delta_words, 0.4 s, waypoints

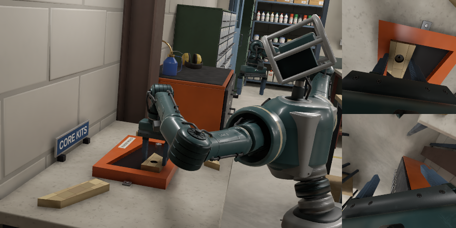R 400 326 1844, 0 100 0, -94 0 -34, 110. L -7 452 1190, -1 100 -1, -97 -1 25, 53. Base. Camera 509, 2 24 97, 100 -10 0

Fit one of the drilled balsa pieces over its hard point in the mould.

L right 1 down 6 near 1 close 5 B500500500
